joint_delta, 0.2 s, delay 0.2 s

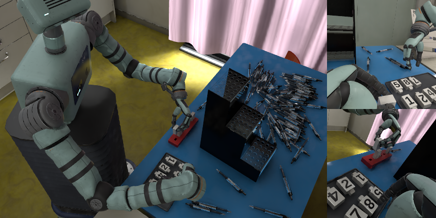R joints 40 32 -4 80 121 -128 0, 489 -228 69, -29 8 -95, 28 96 0, 15, tips 13 20 104, 13 59 105, 6 36 62. L joints 31 15 -21 102 82 -80 50, 453 -26 96, -35 -67 -65, -89 46 0, 9, tips 13 -28 104, 18 -49 105, 3 -50 105. Torso joints 242. Base. Camera 506 -769 1081, -9 64 -76, 99 13 -1

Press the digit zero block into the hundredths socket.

R500500500500500500500501t500500500i500499500m500500500 L461481508456504555418491t503484494i500512496m500505498 B500500500
